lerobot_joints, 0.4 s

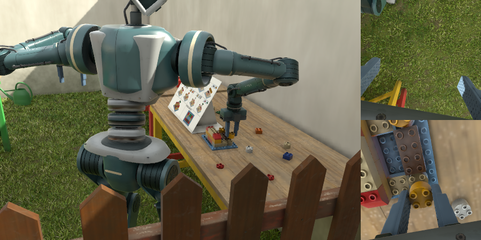R joints 76 57 -108 105 -106 63 16, 403 -275 66, 0 1 -100, 60 -80 -1, 30. L joints 109 120 -96 139 92 -105 19, 199 432 283, 0 0 -100, -1 100 0, 110. Torso joints 408. Base. Camera -900 -515 653, 87 33 -37, 36 -93 2
{"right_j1.pos": 75.8, "right_j2.pos": 57.0, "right_j3.pos": -108.0, "right_j4.pos": 104.8, "right_j5.pos": -106.0, "right_j6.pos": 63.1, "right_j7.pos": 16.2, "right_grip.pos": 28, "left_j1.pos": 109.5, "left_j2.pos": 120.5, "left_j3.pos": -95.9, "left_j4.pos": 138.7, "left_j5.pos": 91.6, "left_j6.pos": -104.7, "left_j7.pos": 19.4, "left_grip.pos": 100, "t1.pos": 408.3, "forward.pos": 0.0, "left.pos": 0.0, "turn_left.pos": 0.0}

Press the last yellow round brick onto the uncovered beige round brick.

{"right_j1.pos": 75.1, "right_j2.pos": 55.7, "right_j3.pos": -107.8, "right_j4.pos": 103.9, "right_j5.pos": -106.4, "right_j6.pos": 62.7, "right_j7.pos": 17.7, "right_grip.pos": 0, "left_j1.pos": 109.5, "left_j2.pos": 120.5, "left_j3.pos": -95.9, "left_j4.pos": 138.7, "left_j5.pos": 91.6, "left_j6.pos": -104.7, "left_j7.pos": 19.4, "left_grip.pos": 100, "t1.pos": 408.3, "forward.pos": 0.0, "left.pos": 0.0, "turn_left.pos": 0.0}
